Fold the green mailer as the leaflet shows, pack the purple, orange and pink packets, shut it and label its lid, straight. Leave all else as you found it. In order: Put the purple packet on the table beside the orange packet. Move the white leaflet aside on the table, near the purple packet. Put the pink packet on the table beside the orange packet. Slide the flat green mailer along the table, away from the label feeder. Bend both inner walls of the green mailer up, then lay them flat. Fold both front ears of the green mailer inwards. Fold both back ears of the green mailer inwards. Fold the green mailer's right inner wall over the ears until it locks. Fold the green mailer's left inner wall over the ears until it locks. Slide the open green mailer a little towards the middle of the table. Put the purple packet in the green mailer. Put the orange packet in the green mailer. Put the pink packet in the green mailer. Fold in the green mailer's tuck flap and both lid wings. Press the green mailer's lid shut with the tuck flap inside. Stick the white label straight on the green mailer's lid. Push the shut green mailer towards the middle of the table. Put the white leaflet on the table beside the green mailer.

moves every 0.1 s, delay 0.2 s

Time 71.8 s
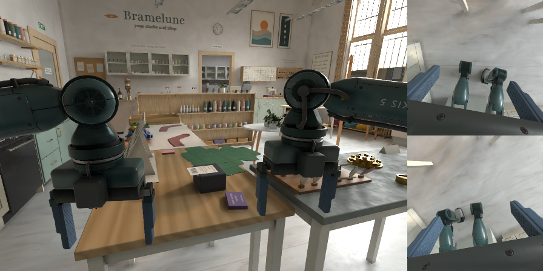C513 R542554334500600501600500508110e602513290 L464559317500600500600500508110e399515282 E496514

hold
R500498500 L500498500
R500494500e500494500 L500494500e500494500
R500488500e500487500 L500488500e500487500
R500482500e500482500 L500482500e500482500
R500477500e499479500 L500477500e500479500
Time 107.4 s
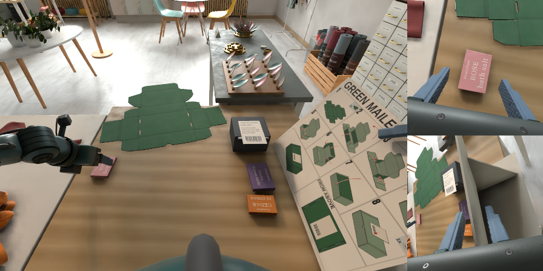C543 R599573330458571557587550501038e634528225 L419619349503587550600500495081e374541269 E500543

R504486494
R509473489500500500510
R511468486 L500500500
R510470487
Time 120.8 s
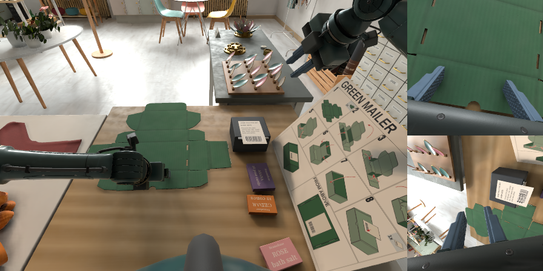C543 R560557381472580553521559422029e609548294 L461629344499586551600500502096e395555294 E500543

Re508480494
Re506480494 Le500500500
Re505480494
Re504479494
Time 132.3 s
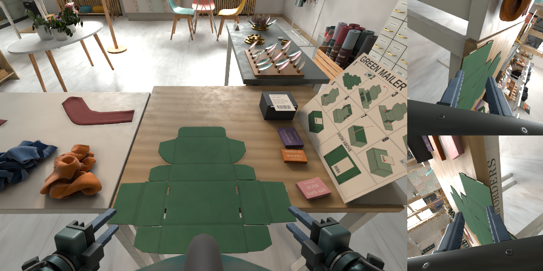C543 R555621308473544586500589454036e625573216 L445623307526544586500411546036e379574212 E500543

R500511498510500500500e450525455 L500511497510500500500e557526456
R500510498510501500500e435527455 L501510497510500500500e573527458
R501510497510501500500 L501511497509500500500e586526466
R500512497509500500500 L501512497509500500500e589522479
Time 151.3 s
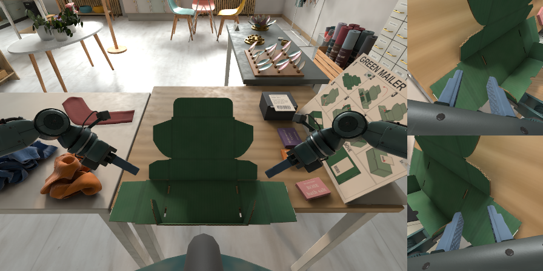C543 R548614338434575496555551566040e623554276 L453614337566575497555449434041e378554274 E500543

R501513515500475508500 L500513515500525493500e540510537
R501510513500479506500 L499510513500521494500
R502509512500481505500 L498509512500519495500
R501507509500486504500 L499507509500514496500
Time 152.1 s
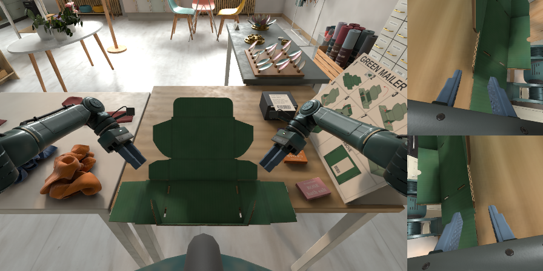C543 R547622348435562456499557582043e591565301 L453621347565562456500442418043e409564301 E500543

hold
R500500500
R493501499499500500497 L506502499499500500497
R481503498496500500500 L517505497497501500500
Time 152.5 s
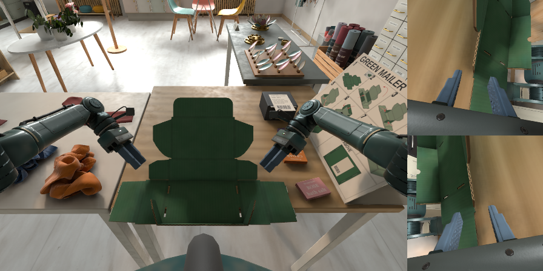C543 R548622348436563456500557582043e591565301 L453622347565563456500443418043e409564301 E500543

R473505497495501500496 L525507496495501500494
R472505497495501500500 L527507496494500500500
R478503497496500500500 L521505496495500500500
R489501499498500500500 L510502498
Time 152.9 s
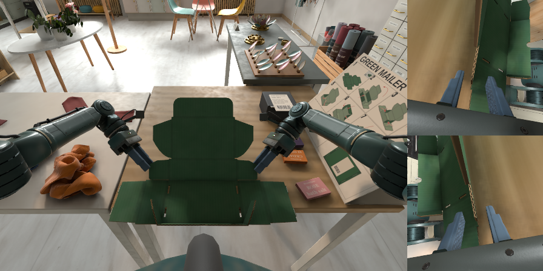C543 R539624347436560453501562579036e587567302 L461624346564560452500438421036e414566302 E500543

hold
hold
R501500500500500500464 L500500500500500500464
hold
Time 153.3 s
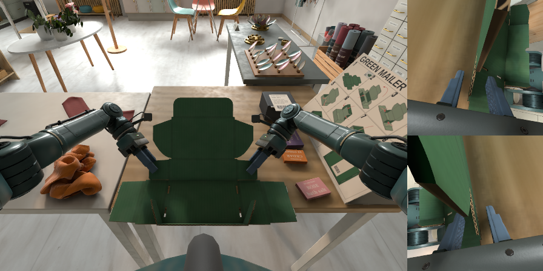C543 R535624347436559451501564577036e583568303 L465625345564558450499436424036e418568303 E500543

R500500500
hold
hold
hold
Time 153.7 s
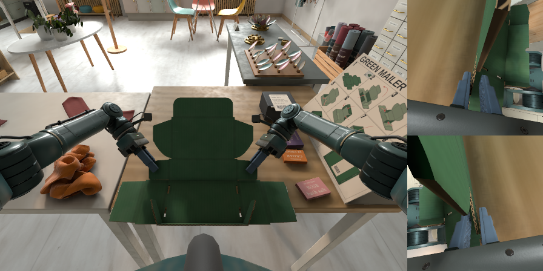C543 R535624347436559451501564577011e583568303 L465625345564558450499436424011e418568303 E500543

hold
hold
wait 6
R500499499501506495500 L500499499502493506500
R500498497503512491500e538492487 L501497496503486512500
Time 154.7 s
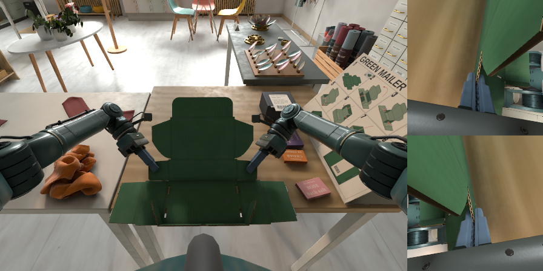C543 R535624347436559451500564577002e583568303 L465625345564558450499435424002e418568303 E500543

R499497494504513489500 L501496493504484513500
R499497493504516488500 L502496492504481515500e461483482
R498496492504520485500 L503496492505475518500
R497495491505523484500 L504496490505472520500
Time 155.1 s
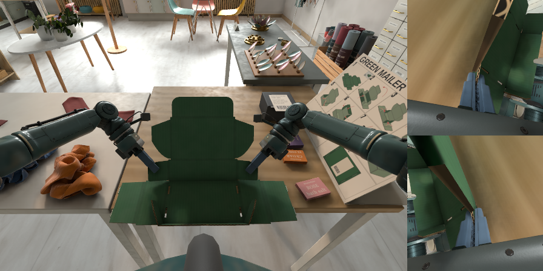C543 R535623346437570465522559578002e595565299 L465623343562571466525441423002e404565297 E500543

R496496491505523483500 L505497490505471520500
R495496493505523484500 L507498491505471519500
R494497493505523485500 L508499491505471518500
R493497493505523486500e502482503 L508500492505471517500
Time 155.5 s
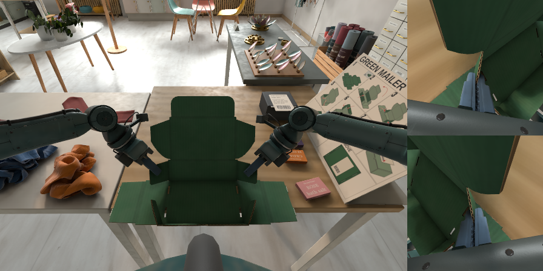C543 R533621342448585492560542568002e609558292 L468620340546589497570462440002e391555291 E500543

R493498494505522487500e495486508 L509501493504470517500
R494499496503517491500e495491507 L510502496503469517500
R497500499501508496500 L511502498501468517500
L512503500500468517500
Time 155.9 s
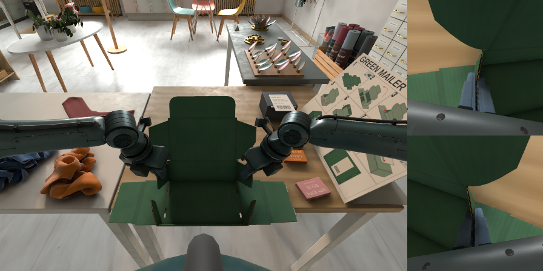C543 R531619339468594515586523545002e611551292 L472619336517596520596488476002e394549295 E500543

R500500500 L512503501500468516500
L511504502500468516500
L511505503500468516500
L510505504499468516500e555507513
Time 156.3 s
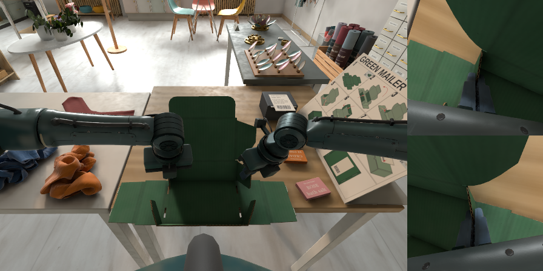C543 R530619339470594517588521542002e610550293 L476619336483596521596512525002e413549307 E500543

L510505505499468516500
L507505504500476512500
L504503501500489506500
R497499499499507496500 L499502498500505498500
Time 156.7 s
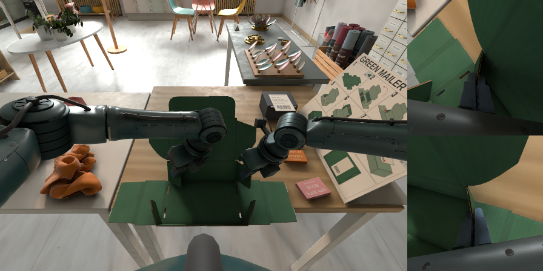C543 R530619339470594516588521542002e610550293 L480620339453588504568533565002e436552312 E500543

R493499498499520489500 L495500495500520490500
R489498498499528485500 L492500494500528486500
R488498499500531484500 L490500495500531485500e452492491
R488499500500532484500 L490501496499532484500e448492486
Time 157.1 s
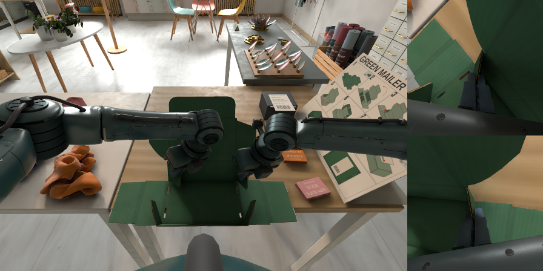C543 R528619338483596521597512523002e606549296 L479620338461591511579527555002e434552312 E500543

R488500502500531484500 L490502497499532484500e450495482
R488501503500531484500 L489503499499532484500
R488501504500531484500 L489504500499532484500
R488502505500532484500e444504512 L489504502499532484500
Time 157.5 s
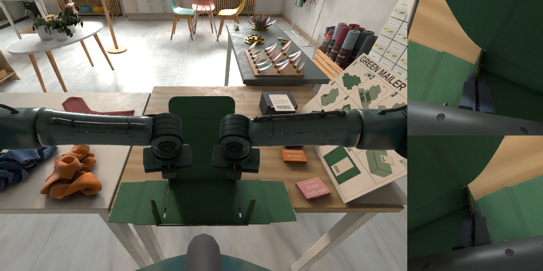C543 R524619339518596521596487475002e587549307 L475619336492597523599505512002e412548306 E500543

R489503506500532484500 L490505502499532485500
R491502505500524488500 L493505503499524488500
R494501502500511495500 L497505502499512494500
R498500499499495503500 L500504501
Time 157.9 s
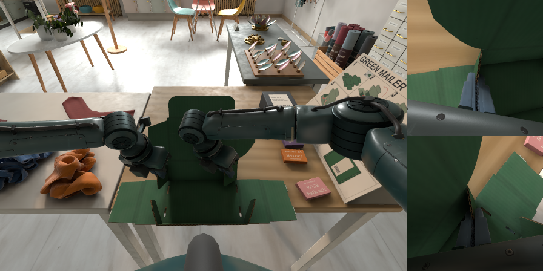C543 R520620341547588504568466435002e564552312 L471619337525595519593483467002e394548295 E500543

R502498497498480511500 L501503501497501500500
R505497496496471516500 L501503502495501500500
R507497496495469518500 L502503502495501500500
R508497497495470518500e548493489 L502503502496500500500
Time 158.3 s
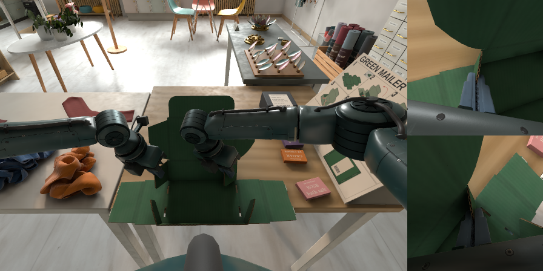C543 R521620340540591509579471446002e566552312 L470619337529595515590479462002e391549292 E500543

R508498498495470518500 L502503502496500500500
R509498500494471519500 L501503502496501500500
R510499501494471519500 L502503502496501500500
R510500502495471519500 L502503502496500500500
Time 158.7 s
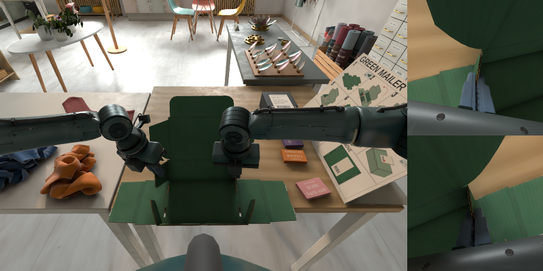C543 R525619339508599514599493490002e587549308 L470619338528596509590477463002e393549294 E500543

R509502503495472520500 L501503502496500500500
R507502503496479516528 L501503501497501500528
R503501502498490508500
L501502500499500500500
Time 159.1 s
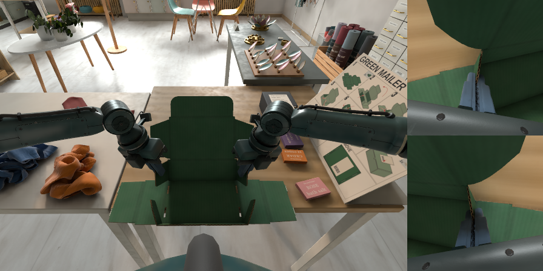C543 R529619340475597504592522531002e603552298 L470619339528596503590475465002e394549295 E500543

R501500500500500499500
hold
L500500501
hold
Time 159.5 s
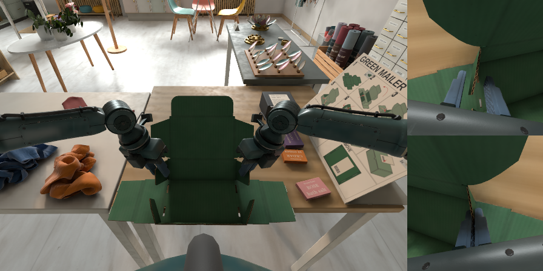C543 R530619341472596502590526536006e605553296 L470620338528596502590474465030e395550296 E500543

hold
hold
hold
R502493500 L498493500
R506480500 L494480499e493489496
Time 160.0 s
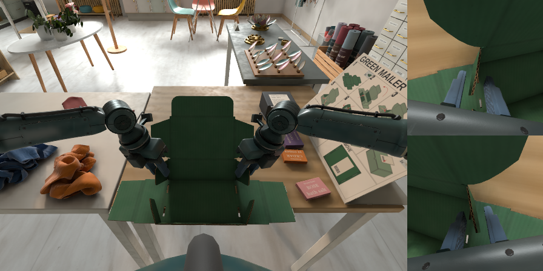C543 R530619340472596502590526536030e605553296 L470620339528596502590474465030e395550296 E500543

R509471500 L491470499e491483495
R509469499e510483495 L491468499
R517479492498503502489 L483480492498496498489
R531499479495510506500 L469499480495490494500
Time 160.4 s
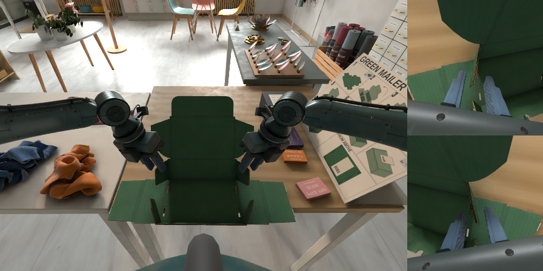C543 R532611340472596502590526536030e608550295 L468612338528596502590474465030e393545294 E500543

R540512470493514509481 L459513470493486491483
R543515467492515509500 L456516468493485490500
R542517468493514509489 L458518469494486491489
R541521469494513508500 L459522469494487492500
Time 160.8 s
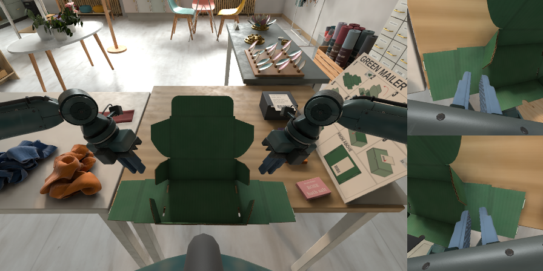C543 R544608332464593500591535522011e620548283 L456609330535594500591466479011e381545281 E500543

R538528471495510506500 L462528471495491494500
R532536473 L467536474498496497500
R523531480 L476532481
R511515491 L489516491
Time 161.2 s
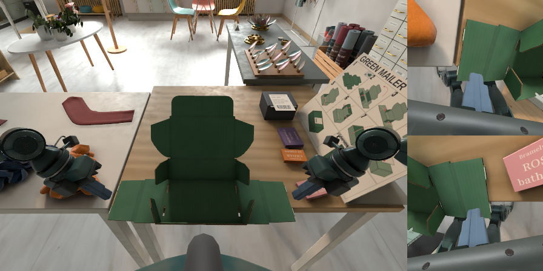C543 R562618319453588500588547501000e631548261 L438619317546589500589454499000e370546260 E500543

R503503499
hold
L500500500
R497508500500501500500 L501508501
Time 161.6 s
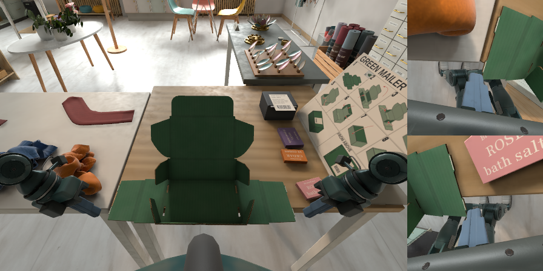C543 R569626314453588500588547500000e633548256 L432627312547588500588453500000e369547255 E500543

R493522499e496505509 L504523502e503505512
R489525498500501500500 L509525502500501500500
R486513500 L513512502
R488499499 L511499500
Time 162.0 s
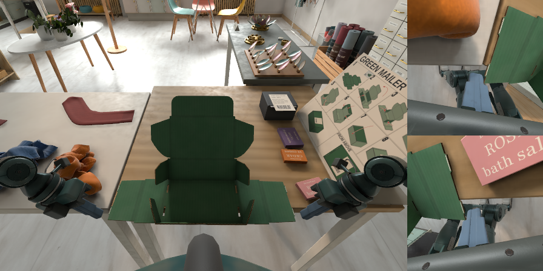C543 R567631314453588500588547500000e632550258 L432632312547588500588453500000e370548258 E500543

R494489499 L506489499
R498484500 L503484500
R497483500 L503483500
R492476501 L507476500
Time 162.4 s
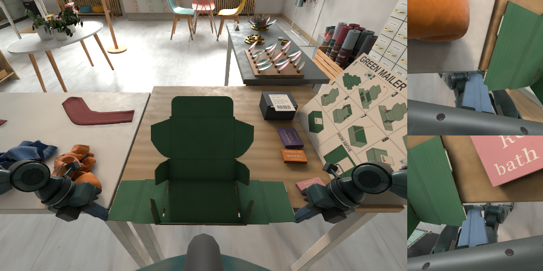C543 R563632313453588500588547499000e631551260 L436633312547588500588453499000e371549260 E500543

R486465501 L514464499
R479458500 L521458499
R473459500 L527460499
R467465501 L534465499
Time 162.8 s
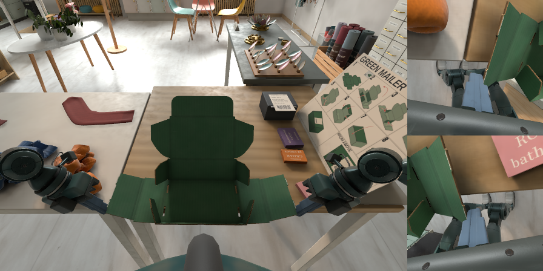C543 R560621314453589501589547499000e632548259 L439622312547588500588453499000e370546258 E500543

R462472501e491497525 L539472499e509496524
R458484501 L542484499499500500500e513499531
R455499500 L545498500e517504536
R453509500 L547509500e521509538
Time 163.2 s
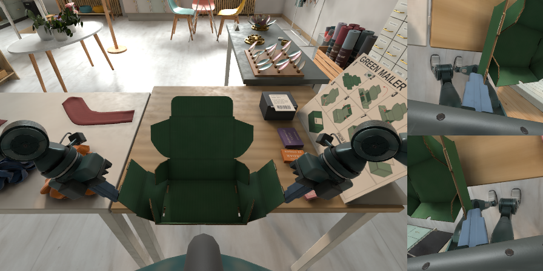C543 R546606314453588501588547499000e629546266 L453607312547588500588453499000e372544264 E500543

R453512500 L547512499e525510538
R464509500 L536509499e521506529
R484505500 L517505500e510504513
R505504500 L496504500e497502496
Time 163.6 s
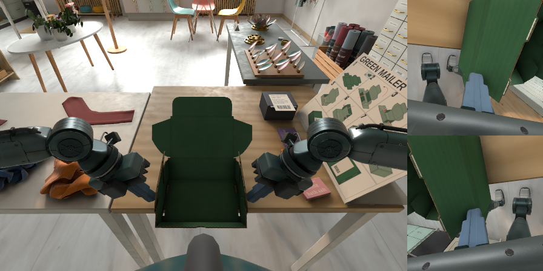C543 R526607314453588500588547499000e619550282 L473608312547589500589453499000e381547281 E500543

R522507500 L477507500e487500482
R533510500 L466511501
R536511500 L465512501
R534514500 L466513501
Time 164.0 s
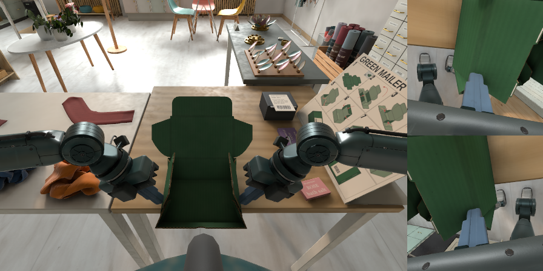C543 R526610314453588500588547499000e619551282 L473611312547588500588453499000e381548281 E500543

R532518500 L468517501
R530520499 L470520501
R529520499 L470521500
R531514500 L468514500500500500500
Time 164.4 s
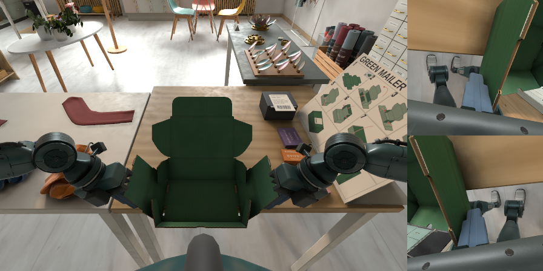C543 R541616314453588500588547499000e627551271 L458617312547588500588453499000e374548270 E500543

R534504500 L466504500
R533494507507503495534 L469486503500500503500
R530488518518507485500 L476465507500500508500
R524483527527509479540 L487453510502506512525
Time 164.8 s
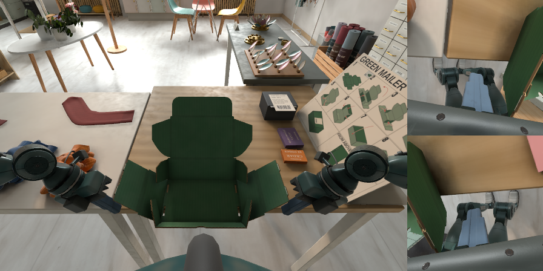C543 R555622313453588501588547499000e631550262 L444623312547588499588453499000e371547261 E500543

R517481531531509479540 L498454510504517512500e505488517
R511482532531507480540 L507464510505526510540e509490526
R506482534532505479540 L515477508505532506540e511494528
R501485527526503484532 L520486506506535504540e513495529
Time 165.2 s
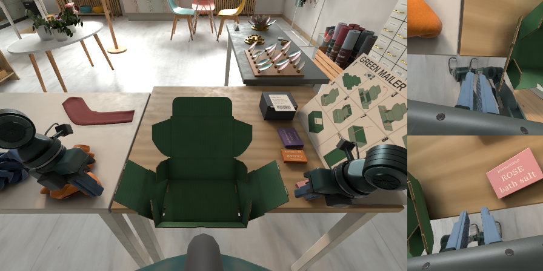C543 R566615324479590537598522500025e633546256 L438605316533594498593467487012e371542262 E500543

R499492513513501493500 L521491506506535504540
L523495506506535504540
L525499506506536504540
R500500500 L528504507507535505540
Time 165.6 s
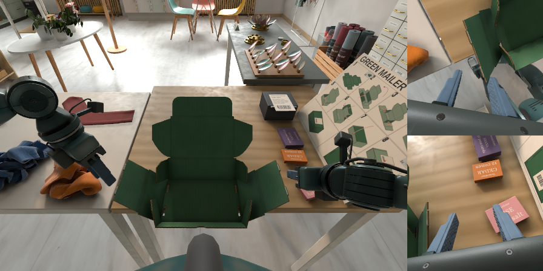C543 R567609334500574567600500499061e631550262 L445598319523597492576477440048e376540274 E500543

L531510508508534507540
L534515508508534508535e533500535
L536518509508534509500
L528514507507526507500
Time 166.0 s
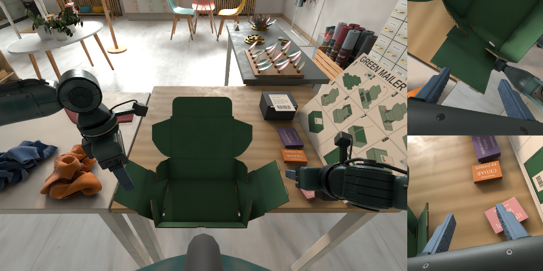C543 R567609334501574567600500499066e631550262 L457599322511599493535489407084e387541289 E500543

L513507503504512503500
L502501501501503500500
hold
hold
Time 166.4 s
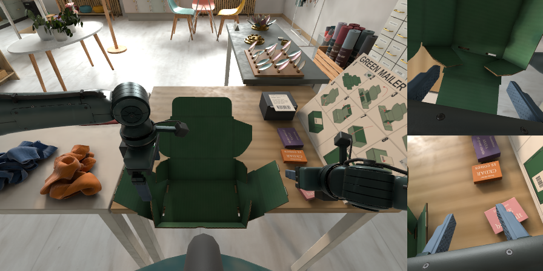C543 R567610334500574567600500499066e630550262 L469605325499600500499500400110e399541300 E500543

R493498501 L501512501
R487496502 L501522501500499500500
R490497502 L500521501
R496498501 L501514501500500500482
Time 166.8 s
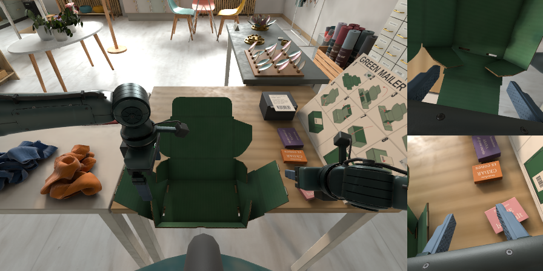C543 R566609334501574567600500499066e630551263 L469607325500600500499500400110e399542300 E500543

R493499500 L503508499500500500500
R487499500 L504506498500500500462
R485498501e493502515 L504506498
R484498501 L504507498499500499464
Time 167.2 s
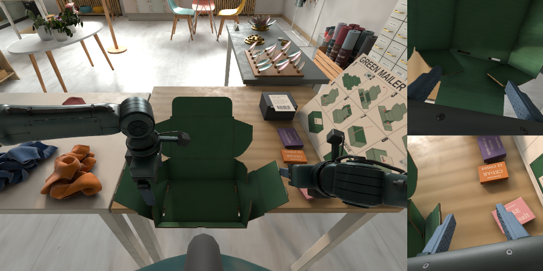C542 R562608335500574567600500499066e628552267 L469613326500600501500501400099e400545300 E500543

R485495501 L504508498
R485494500 L505509498499500500467
R485496500500500501500 L504509498
R485498501500500502500 L503510498499500500474
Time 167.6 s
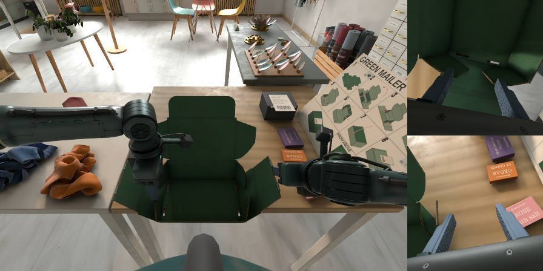C543 R556606335500574567600500499066e625553273 L471614325500600501500501400063e401546301 E500543

R484500501500500502500 L503510499
R484502501499500503500 L504509499499500500482
R484503501499500503500 L503509499
R485500501500500503500 L503508499
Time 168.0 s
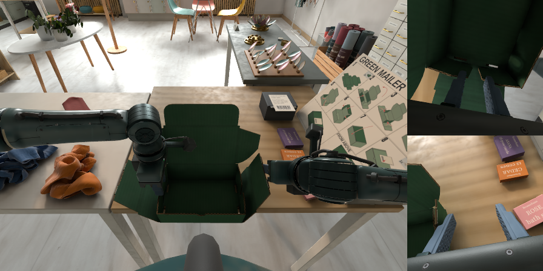C542 R549604335498574568600503500065e622555278 L472616325500600501500501400026e403547302 E500543

R491499500 L501507499
R497500501 L500508499
hold
hold
